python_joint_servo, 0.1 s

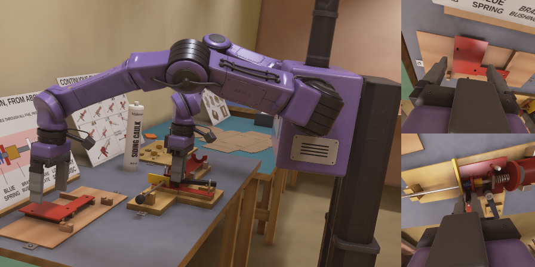R joints 108 21 62 115 -62 -76 120, 382 -25 61, 0 0 -100, -19 -98 0, 18. L joints 108 15 29 53 -16 -74 25, 652 246 62, 0 0 -100, -19 -98 0, 94. Torso joints 770. Base. Camera 228 1367 492, 7 -98 -21, -99 -10 12
right.servo_j([1.878, 0.373, 1.087, 2.001, -1.076, -1.322, 2.093])
right.gripper.move(0.018)
left.servo_j([1.882, 0.259, 0.515, 0.924, -0.285, -1.297, 0.431])
left.gripper.move(0.094)
torso.move(0.770)
base.move(0.000, 0.000, 0.000)

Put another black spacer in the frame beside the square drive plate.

right.servo_j([1.935, 0.414, 1.115, 2.031, -1.002, -1.368, 2.082])
left.servo_j([1.885, 0.259, 0.515, 0.927, -0.285, -1.297, 0.432])
